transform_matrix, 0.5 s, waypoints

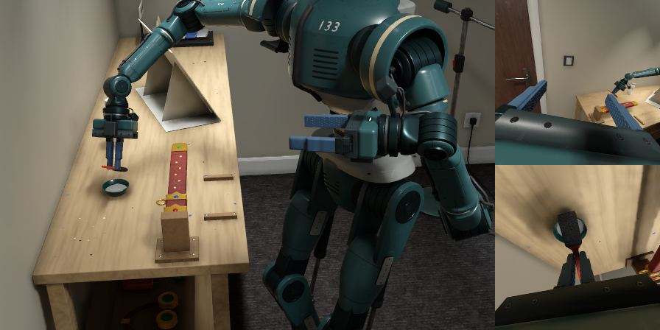R 467 -394 87, 31 36 -88, -76 65 1, 10. L 366 309 436, 67 -74 -7, -74 -66 -13, 110. Base. Camera 942 1068 890, -46 -75 -48, -85 53 -2
right matrix: -0.578 -0.756 0.307 0.467 -0.662 0.655 0.364 -0.394 -0.476 0.008 -0.879 0.087; gripper: 0.010
left matrix: -0.049 -0.743 0.667 0.366 -0.137 -0.657 -0.741 0.309 0.989 -0.128 -0.070 0.436; gripper: 0.110
base: 0.000 0.000 0.000

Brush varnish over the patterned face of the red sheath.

right matrix: -0.570 -0.735 0.367 0.496 -0.617 0.678 0.400 -0.368 -0.543 0.001 -0.840 0.083; gripper: 0.000
left matrix: -0.050 -0.743 0.667 0.366 -0.137 -0.657 -0.742 0.309 0.989 -0.128 -0.069 0.436
